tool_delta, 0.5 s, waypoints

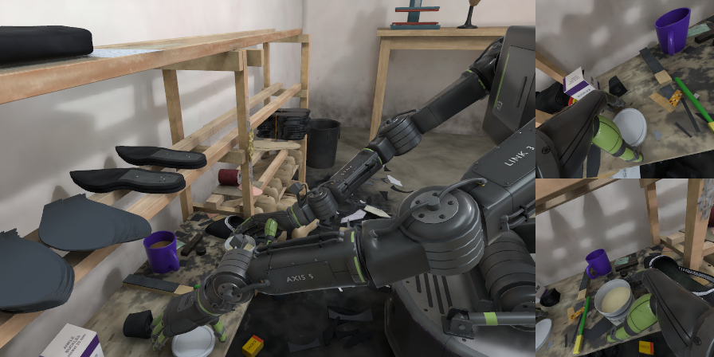R -61 524 704, -57 58 -58, -71 1 70, 96, tips 15 -10 123, 21 104 124, 4 104 125, -13 105 122, -28 103 103. L -151 549 470, 2 99 14, 99 0 -13, 96, tips 15 8 124, 21 -100 126, 4 -106 125, -13 -103 122, -28 -103 103. Camera 871, -1 42 91, 100 1 0

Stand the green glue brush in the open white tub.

R510470347500500500500t500500500i500500500m500500500r500500500l500500501 L530503467499488550500t500500500i500498499m500502500r500501500l500500500
